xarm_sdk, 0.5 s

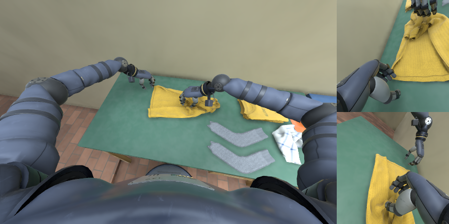R 502 -86 887, 1 3 -100, 35 94 3, 33, tips 15 23 125, 21 71 126, 4 71 126, -13 71 122, -28 73 109. L 652 165 862, 2 -4 -100, -48 87 -4, 33, tips 15 -23 125, 21 -71 126, 4 -71 125, -12 -71 122, -28 -73 110. Base. Head 3 58. Camera 119 3 1410, 53 3 -85, 5 -100 0
right.set_servo_cartesian([501.8, -86.2, 887.2, 178.0, 0.1, 159.8])
right.set_gripper_position(294)
right.move_thumb(14.7, 22.8, 124.5)
right.move_index(21.3, 71.0, 125.6)
right.move_middle(3.6, 71.0, 125.7)
right.move_ring(-12.7, 71.4, 121.9)
right.move_little(-27.6, 73.3, 109.3)
left.set_servo_cartesian([652.1, 165.4, 862.4, -177.7, -0.1, -151.0])
left.set_gripper_position(293)
left.move_thumb(14.7, -22.9, 124.6)
left.move_index(21.5, -70.8, 125.5)
left.move_middle(4.1, -71.1, 125.4)
left.move_ring(-12.3, -71.4, 121.5)
left.move_little(-27.8, -73.4, 109.5)
base.move(0.0, 0.0, 0.0)
head.move(3.0, 58.1)

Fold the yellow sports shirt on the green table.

right.set_servo_cartesian([489.0, 19.8, 874.2, 178.9, 0.2, 169.6])
right.set_gripper_position(306)
right.move_thumb(14.9, 22.6, 124.5)
right.move_index(21.3, 72.0, 125.6)
right.move_middle(3.7, 71.1, 125.7)
right.move_ring(-12.7, 72.4, 121.9)
right.move_little(-27.6, 74.3, 109.3)
left.set_servo_cartesian([681.2, 140.8, 853.6, -177.6, 0.0, -156.1])
left.set_gripper_position(305)
left.move_thumb(14.8, -22.6, 124.6)
left.move_index(21.5, -71.4, 125.5)
left.move_middle(4.1, -71.6, 125.3)
left.move_ring(-12.2, -71.9, 121.5)
left.move_little(-27.8, -73.3, 109.5)
head.move(2.8, 58.1)
